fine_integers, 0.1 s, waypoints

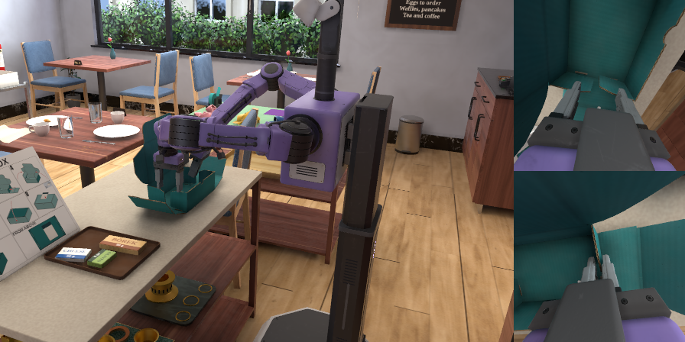R 568 -86 58, 35 3 -94, 7 -100 0, 14. L 540 135 89, 1 0 -100, -100 -5 -1, 66. Base. Camera -261 1392 722, 33 -87 -36, -93 -37 3
56807,-8574,5750,-30769,-1051,-5543,1414,54015,13451,8853,-22777,21624,-109,6614,0,0,0

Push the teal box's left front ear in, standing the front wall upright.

56975,-8636,5562,-30754,-1151,-5450,1577,54148,13477,8264,-22816,21641,-156,6637,10,0,-5
